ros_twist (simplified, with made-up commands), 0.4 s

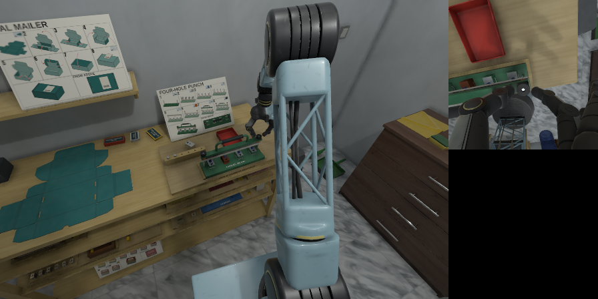R 729 -190 959, 1 0 -100, -11 -99 0, 33, tips 0 -30 176, 30 124 158, 0 27 178, -30 124 158. Camera 19 182 1636, 68 -18 -71, -25 -97 0

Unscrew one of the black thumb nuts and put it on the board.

twist: {linear: {x: -0.001, y: 0.000, z: -0.019}, angular: {x: 0.00, y: 0.00, z: 0.00}}
gripper: {position: 0.034}
thumb: {thumb_x: 0.000, thumb_y: -0.002, thumb_z: 0.000}
index: {index_x: 0.000, index_y: 0.000, index_z: 0.000}
middle: {middle_x: 0.000, middle_y: 0.005, middle_z: 0.001}
ring: {ring_x: 0.000, ring_y: 0.000, ring_z: 0.000}
